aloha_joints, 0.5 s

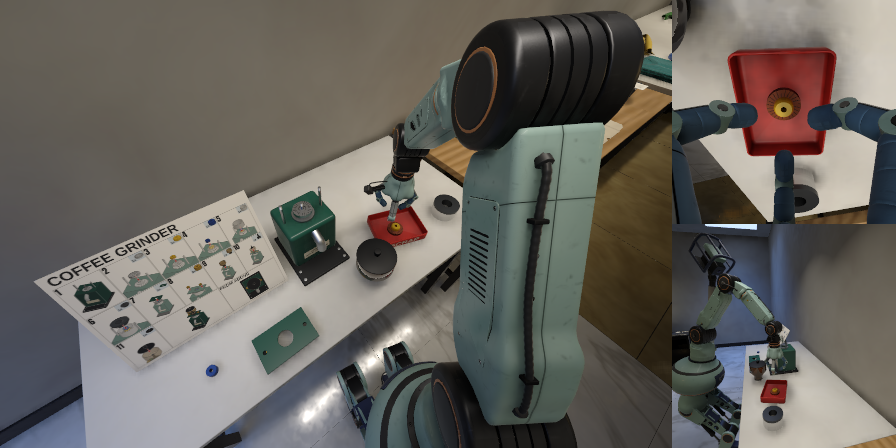R joints 20 24 105 5 42 13, 432 -160 866, 0 0 -100, 80 -60 0, 45, tips 0 -32 135, 25 15 133, -25 15 133. Torso joints 213. Base. Head -22 53. Camera 44 182 1452, 55 -22 -80, -37 -93 0
[0.344, 0.412, 1.831, 0.092, 0.737, 0.232, 0.32, 0.000, -0.032, 0.135, 0.025, 0.015, 0.133, -0.025, 0.015, 0.133, 0.213, 0.000, 0.000, 0.000, -0.384, 0.930]

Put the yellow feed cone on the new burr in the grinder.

[0.402, 0.525, 1.824, 0.109, 0.630, 0.122, 0.29, 0.000, -0.031, 0.134, 0.024, 0.014, 0.132, -0.024, 0.014, 0.132, 0.213, 0.000, 0.000, 0.000, -0.384, 0.930]
